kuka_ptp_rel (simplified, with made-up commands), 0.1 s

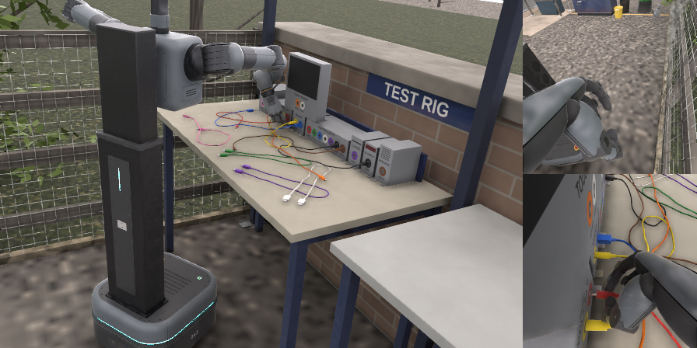R joints 83 30 -100 49 -97 84 6, 660 -185 870, 51 -11 -85, -69 -65 -32, 0, tips 17 34 108, 25 55 109, 6 45 63, -14 42 57. L joints 86 110 -107 120 -86 102 44, 281 438 992, 5 47 -88, 97 18 15, 18, tips 17 -22 108, 26 -71 109, 6 -44 74, -13 -41 66. Torso joints 677. Base. Camera -1252 -1207 1568, 79 46 -41, 53 -85 7

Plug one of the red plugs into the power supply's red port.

R: PTP_REL {A1 -0.04, A2 -0.27, A3 0.04, A4 -0.54, A5 0.02, A6 -0.01, A7 -0.27}
L: GRIP(18.4)
